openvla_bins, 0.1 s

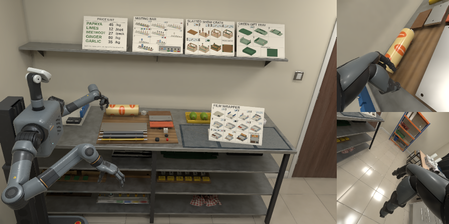R -299 359 1394, -6 90 43, 100 3 6, 96, tips 17 -13 122, 29 106 123, 6 107 125, -18 107 121. L -543 -38 2268, -6 90 44, -42 37 -83, 20, tips 17 -21 124, 26 -71 125, 6 -43 75, -13 -40 67. Base. Camera 1131, 6 -90 -43

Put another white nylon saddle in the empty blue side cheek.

128 128 128 128 128 128 255 128 128 128 128 128 128 128 128 128 128 128 128 128 128 128 128 128 128 53 128 128 128 128 128 128 128 128 128 128 128 128 150 128 128
